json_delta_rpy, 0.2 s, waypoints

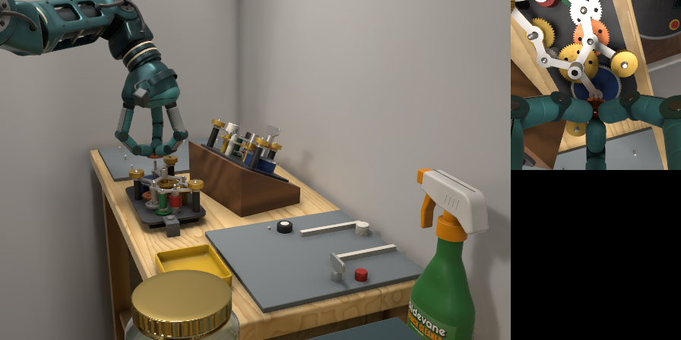R 293 239 85, 1 0 -100, -87 49 0, 8, tips 0 -13 136, 10 6 136, -11 6 137. Base. Camera 458 -701 379, 1 95 -32, 100 -1 1

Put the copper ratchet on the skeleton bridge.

{"arm": {"position": {"x": 0.0, "y": 0.0, "z": 0.1}, "rotation": {"roll": 0.1, "pitch": 0.1, "yaw": 0.0}, "grip": 0.00, "thumb": {"thumb_x": 0.0, "thumb_y": 4.9, "thumb_z": -3.6}, "index": {"index_x": -7.0, "index_y": -4.0, "index_z": -5.0}, "middle": {"middle_x": 7.0, "middle_y": -6.0, "middle_z": -5.1}}, "base": {"forward": 0.0, "left": 0.0, "turn_left": -0.1}}
